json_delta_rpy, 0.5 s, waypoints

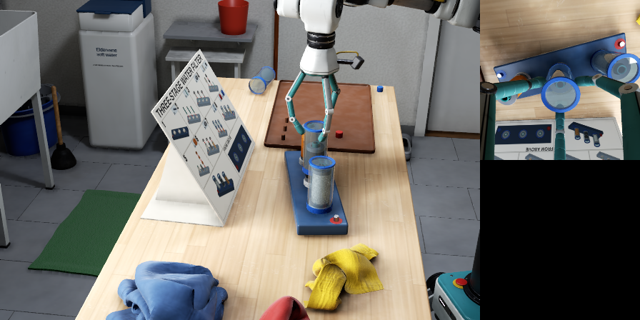R 598 69 987, -1 -1 -100, 80 60 -1, 50, tips 0 -31 199, 28 17 199, -27 16 199. Base. Camera 1021 1438 1642, -16 -88 -46, -98 18 0

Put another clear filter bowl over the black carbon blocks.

{"arm": {"position": {"x": -0.3, "y": 0.3, "z": -24.6}, "rotation": {"roll": 0.1, "pitch": 0.0, "yaw": 0.0}, "grip": 0.20, "thumb": {"thumb_x": 0.0, "thumb_y": 13.6, "thumb_z": -3.2}, "index": {"index_x": -17.8, "index_y": -11.0, "index_z": -5.0}, "middle": {"middle_x": 17.2, "middle_y": -11.6, "middle_z": -5.0}}, "base": {"forward": 0.0, "left": -0.1, "turn_left": 0.0}}
